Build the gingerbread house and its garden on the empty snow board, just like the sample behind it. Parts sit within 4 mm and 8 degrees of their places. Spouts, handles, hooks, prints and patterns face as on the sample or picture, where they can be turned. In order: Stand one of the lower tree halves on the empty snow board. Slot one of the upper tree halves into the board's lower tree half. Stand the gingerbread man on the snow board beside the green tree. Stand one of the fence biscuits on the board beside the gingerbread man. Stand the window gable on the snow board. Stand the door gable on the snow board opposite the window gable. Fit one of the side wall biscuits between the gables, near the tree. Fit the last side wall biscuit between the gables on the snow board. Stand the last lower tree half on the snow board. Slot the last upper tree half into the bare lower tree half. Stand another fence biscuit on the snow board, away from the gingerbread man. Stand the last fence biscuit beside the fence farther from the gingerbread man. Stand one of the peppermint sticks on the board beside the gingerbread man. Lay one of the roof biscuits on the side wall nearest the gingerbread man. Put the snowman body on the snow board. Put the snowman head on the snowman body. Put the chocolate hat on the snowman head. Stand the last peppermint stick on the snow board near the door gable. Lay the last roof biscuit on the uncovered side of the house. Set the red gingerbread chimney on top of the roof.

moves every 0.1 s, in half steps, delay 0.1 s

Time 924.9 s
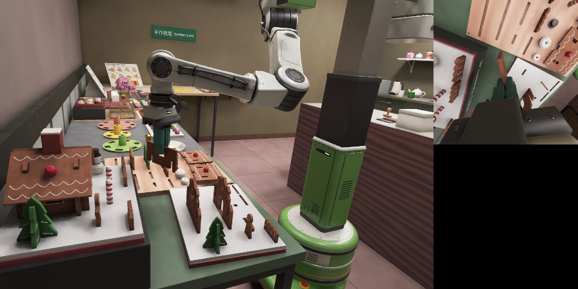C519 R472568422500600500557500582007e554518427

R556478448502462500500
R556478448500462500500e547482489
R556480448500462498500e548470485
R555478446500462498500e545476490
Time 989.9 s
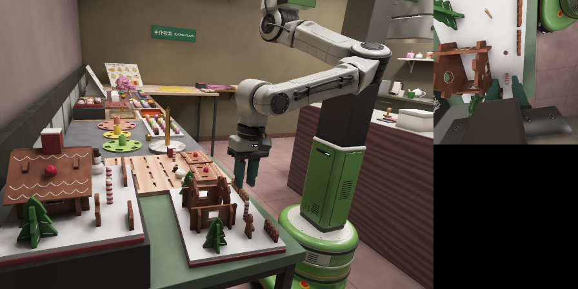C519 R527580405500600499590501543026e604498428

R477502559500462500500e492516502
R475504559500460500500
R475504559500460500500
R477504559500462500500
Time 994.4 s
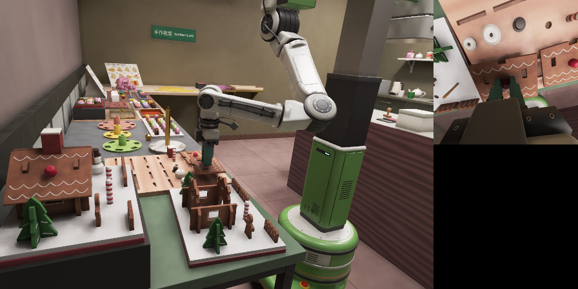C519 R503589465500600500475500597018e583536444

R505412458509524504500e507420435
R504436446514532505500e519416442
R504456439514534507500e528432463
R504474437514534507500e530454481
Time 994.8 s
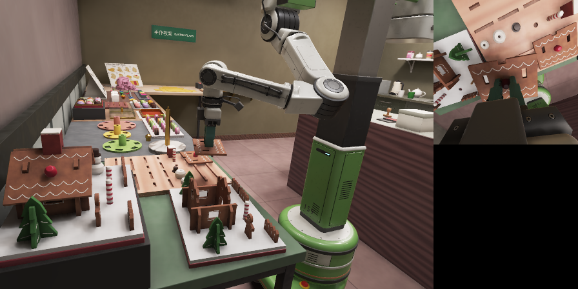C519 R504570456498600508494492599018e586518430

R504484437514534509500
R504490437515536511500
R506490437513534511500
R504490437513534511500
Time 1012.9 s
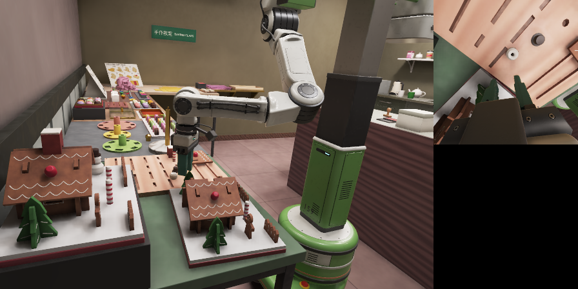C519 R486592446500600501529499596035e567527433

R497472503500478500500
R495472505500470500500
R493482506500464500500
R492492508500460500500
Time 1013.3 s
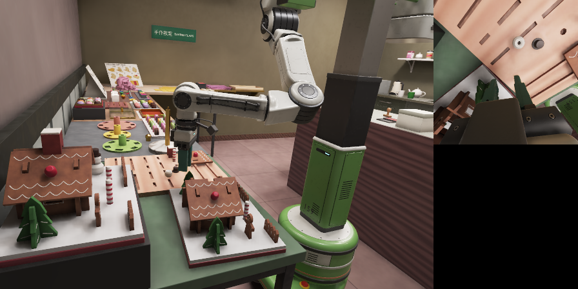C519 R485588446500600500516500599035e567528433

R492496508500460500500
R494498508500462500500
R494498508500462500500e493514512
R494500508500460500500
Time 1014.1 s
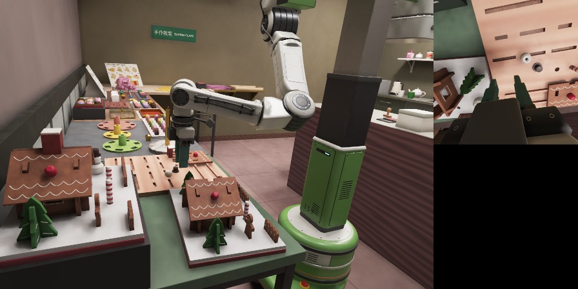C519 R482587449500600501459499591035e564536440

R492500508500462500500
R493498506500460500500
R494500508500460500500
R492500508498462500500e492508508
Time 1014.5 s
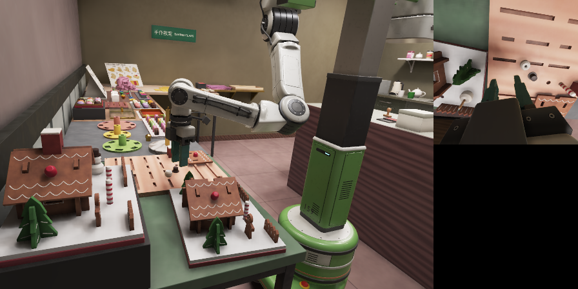C519 R480587451500600500432500573035e562541445

R494498508500462500500e494494493
R493498506500460500500e493496496
R493498506500460500500e494506508
R494498508500462500500e492500502
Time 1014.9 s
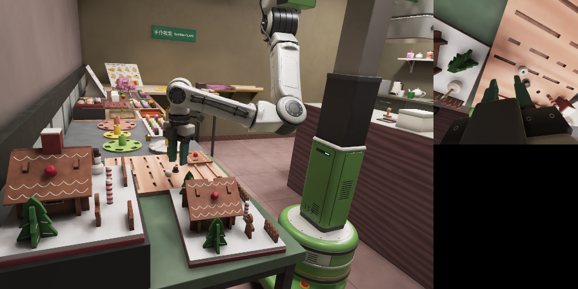C519 R479587452500600500414500551035e560541445

R493498506500462500500e493496497
R493500506500460500500e493504506
R492502508500460500500e493504504
R494506508500462500500e493500497
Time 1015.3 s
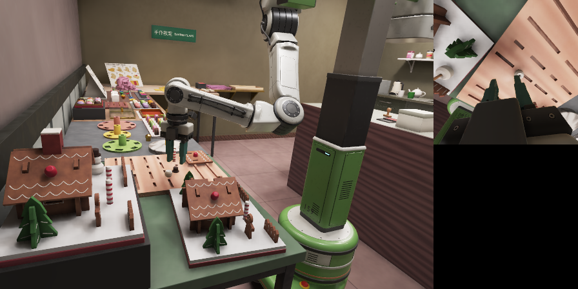C519 R477587453500600500404500528035e559541446

R494512508500462500500e495506505
R495524505500470500500
R497532505500478500500
R499522502
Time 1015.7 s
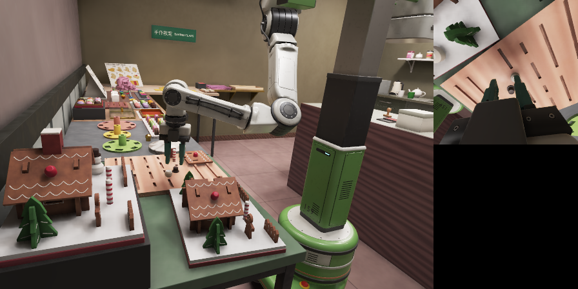C519 R476589455500600500400500502035e558542447

R500508500
R500500500
hold
hold
hold
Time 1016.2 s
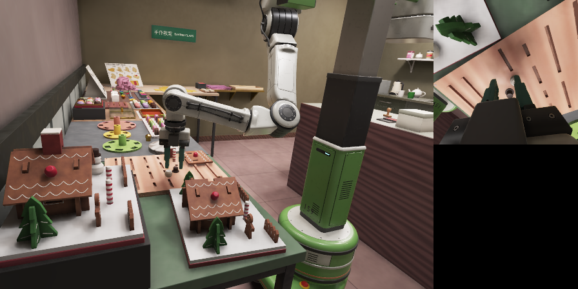C519 R476592455500600500400500498035e558544449

R497482503
R493470506500504500500
R479474517500516500500
R469492528500524500500
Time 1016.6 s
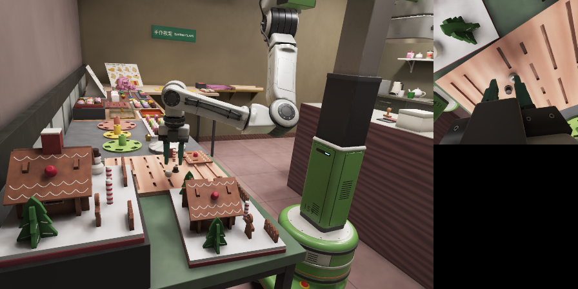C519 R474588457500600500400500503035e555542447

R474514522498518500500
R490528511
R499524502500502500500
hold
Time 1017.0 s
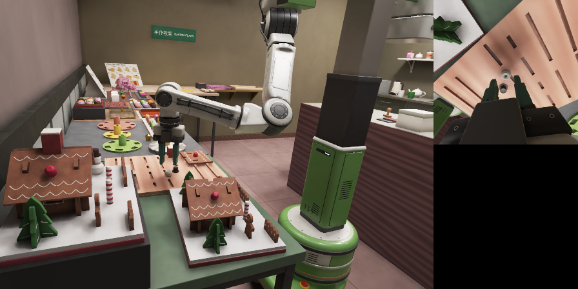C519 R471592460500600500401500511035e552542448

hold
hold
R500518500e504500499
R500536500
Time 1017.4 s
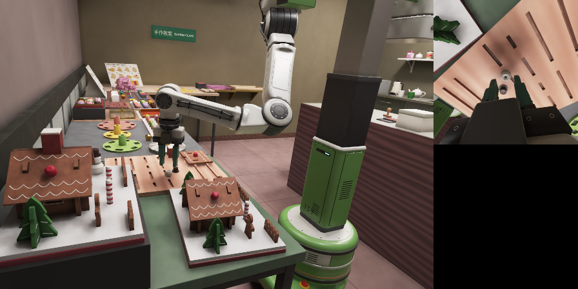C519 R470593460500600500401500511035e552543448

R500546500
R500542500
R500526500
R500510500
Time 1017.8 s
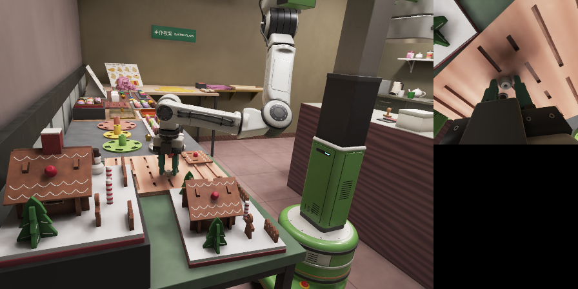C519 R470602460501600500401501511035e553544450

hold
R500498500500500502488
R500498500
hold
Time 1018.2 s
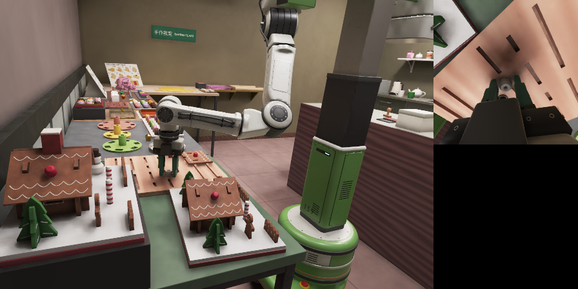C519 R470602460500600500401500511035e553545451

hold
hold
hold
hold
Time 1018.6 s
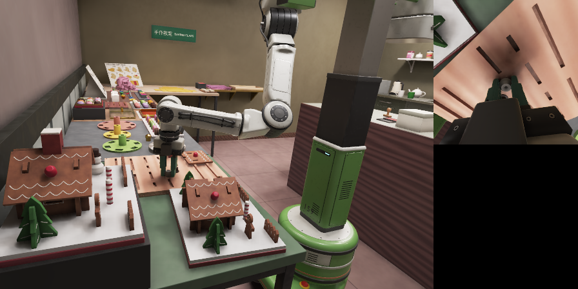C519 R470602460500600500401500511025e553545451

hold
R505478497500504500500
R513458493500512500500
R523456486500522498500
R532468480500532498500e527474467
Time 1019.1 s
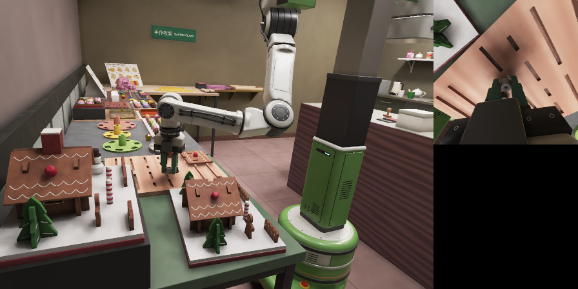C519 R472597458499600500401499517024e555543448

R538476477500538500500e535472465
R539482474500540500500
R540484476500540500500
R538482477500540500500
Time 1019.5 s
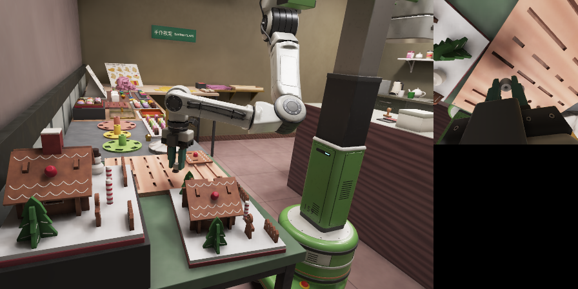C519 R479593454500600500408500539024e561538442

R538482477500540500500
R538484477501540498500
R539484474501538498500
R538482477500538500500
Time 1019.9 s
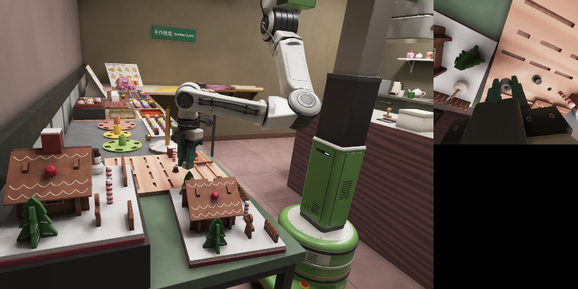C519 R488589449500600500426500567024e571531436

R538482477500540500500
R538484477500540500500
R537482475500540500500e536460479
R540482476500538500500e536458479
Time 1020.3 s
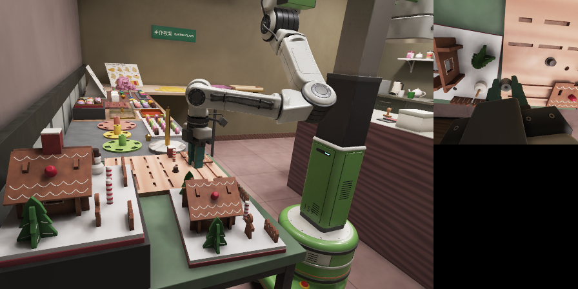C519 R496585444500600500448500585024e579524432

R539482474500538500500
R538484477500540500500
R538482477500540498500
R538484477500538498500
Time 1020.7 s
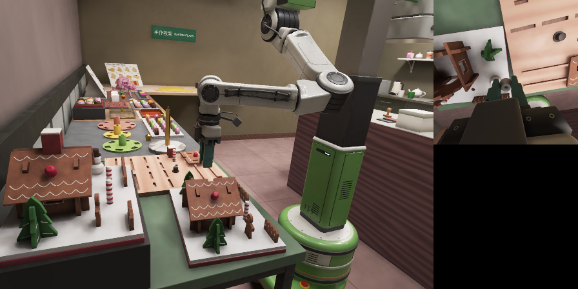C519 R503582439500600500471500596024e585518430

R538492477502538500500
R536504477502536500500
R525524484500524500500
R511538493500512500500
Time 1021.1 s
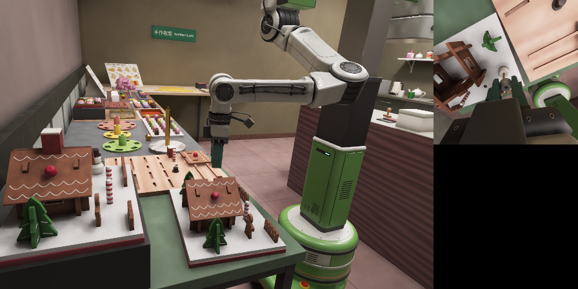C519 R512581434500600500501500600024e593511429

R502530500
hold
hold
hold
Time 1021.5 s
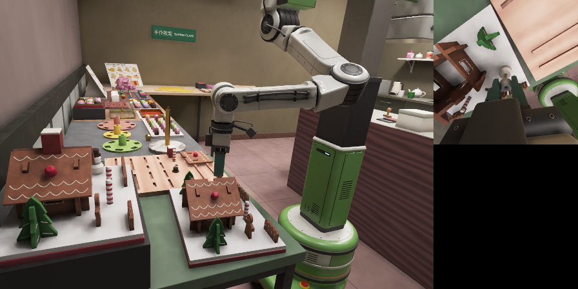C519 R512586434500600500504500600024e593512430

hold
R500500500
R500504500500504500500
R500508500500508500500
R500510502
R502510501
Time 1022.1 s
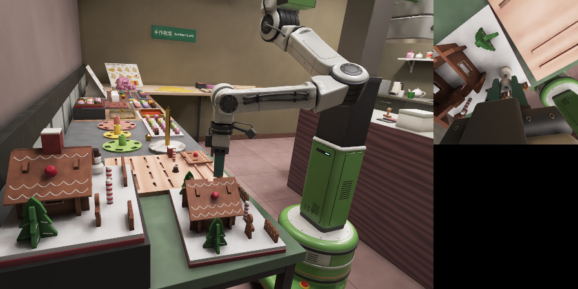C519 R512587433500600500507500600024e593513430

R502510500
R500510500
R500510500
R500510500
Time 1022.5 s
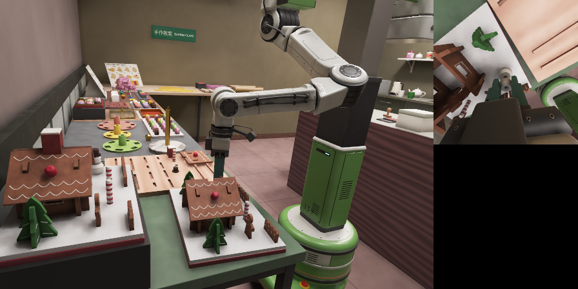C519 R512589434500600500507500600024e593513430

R500510500
R500510500
R500508500
R500508500
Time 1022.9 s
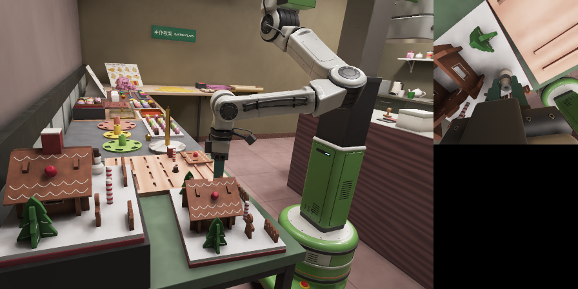C519 R512592434500600500507500600024e593515431

R500510500
R500510500
R500508500
hold
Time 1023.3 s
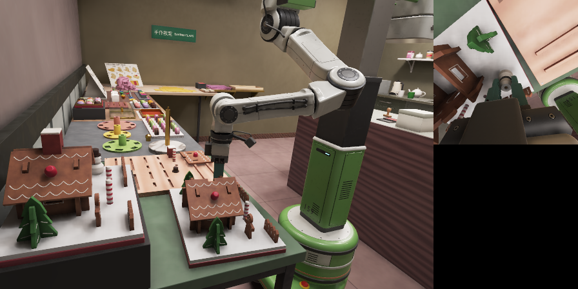C519 R512594433500600500507500600024e593516431

hold
R500500502
hold
hold
hold
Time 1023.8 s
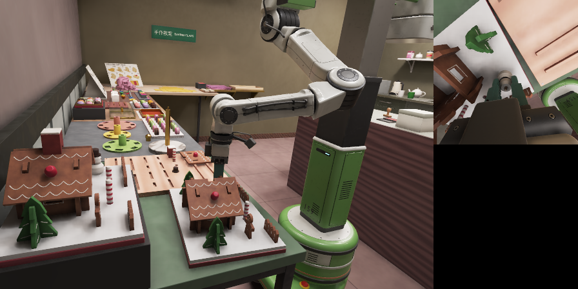C519 R512594434500600500507500600025e593516431

R500500500500500500510
hold
hold
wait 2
R500498500
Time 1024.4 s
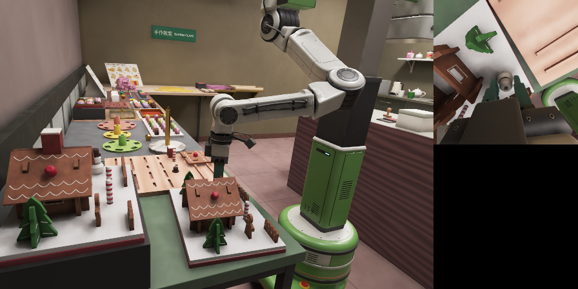C519 R512594434500600500507500600035e593516431

R500488500
R500468500
R488452511
R470448532500496500500
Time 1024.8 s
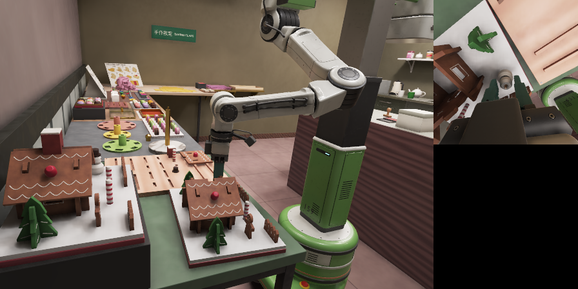C519 R512590434500600500507500600035e592514430

R448462551500494500495
R435486564500492500500
R429504572500490500500e417530495
R427510575500490500500
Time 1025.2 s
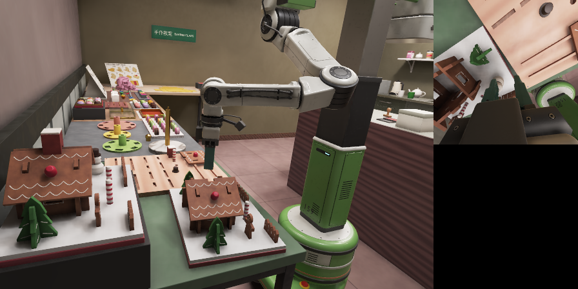C519 R503584443500600500503500600035e584516428

R427508573500490500500
R427508575500490500500
R427512573499490502500
R430516572499492502500
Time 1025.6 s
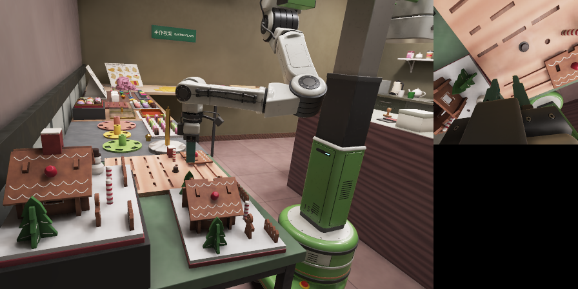C519 R487586458501600500496500600030e565523430

R443524556500494502500
R468536532500496500500
R488534511
R497518505
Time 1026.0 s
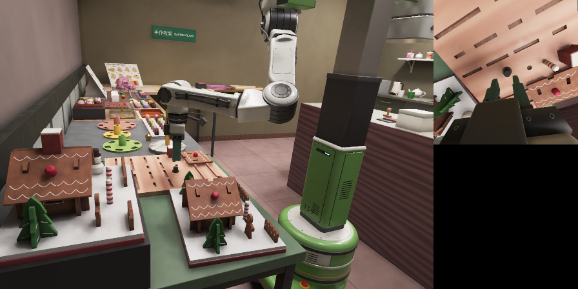C519 R476591469500600500491500600030e551529435

hold
hold
hold
R500514500
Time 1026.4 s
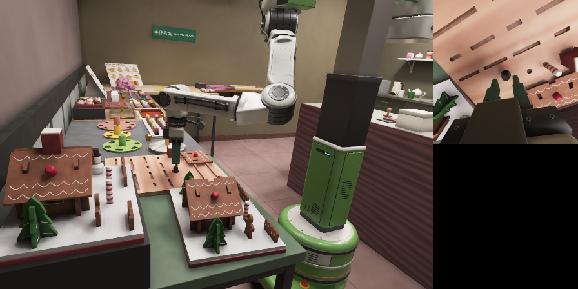C519 R475593470500600500491500600030e551530436

R500532500
R500540500
R500536500
R502522500
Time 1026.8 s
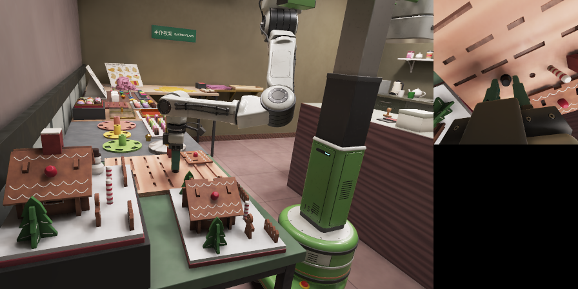C519 R475601470500600500491500600030e551533438

hold
hold
R500500502500498500486
hold
R500498500500500500500
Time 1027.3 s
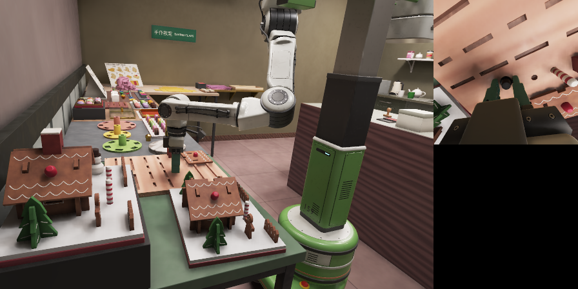C519 R476602470500600500490500600030e551533438

R500498500
hold
hold
hold
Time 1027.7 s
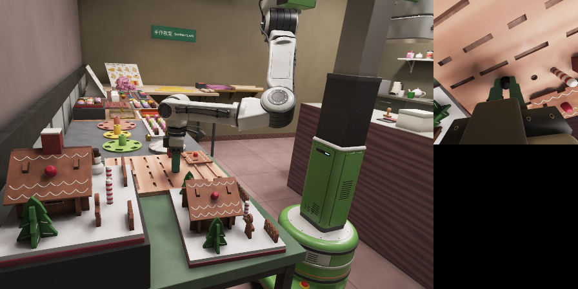C519 R476602470500600500490500600018e551533438

hold
R503480497e502488489
R512458489
R533450466
R555454444
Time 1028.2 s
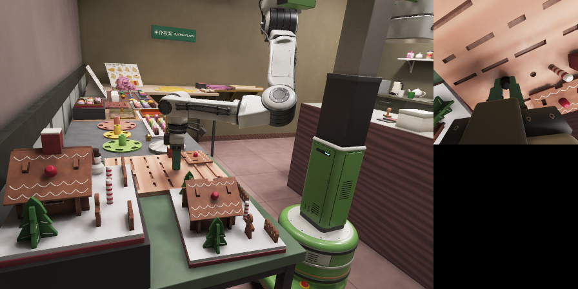C519 R477598469500600500490500600018e552531436

R568460431
R572464430
R572464430
R573464427
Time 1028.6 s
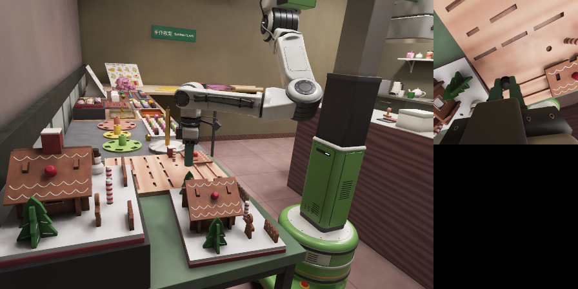C519 R491588454500600500490500600018e573522430

R573464427e584452489
R572468430e581452493
R565478436
R555494446
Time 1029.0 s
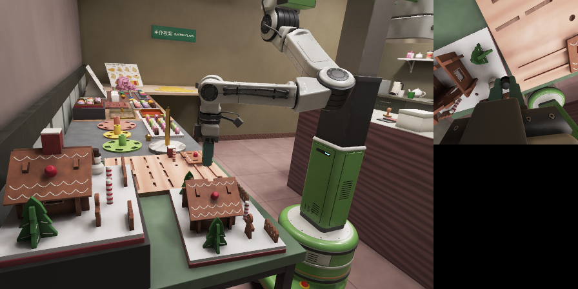C519 R506581440500600500490500600018e590513429

R533518466
R513536487
R502528500
R500510500
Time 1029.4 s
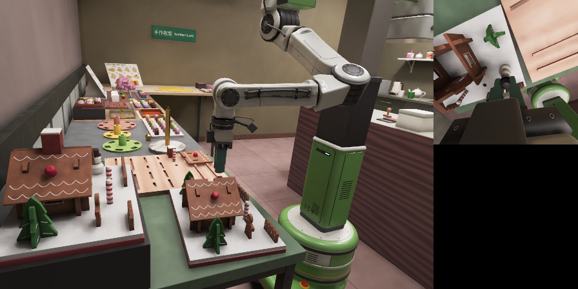C519 R512584434500600500490500600018e594513431

hold
hold
hold
R500502500
R498506500
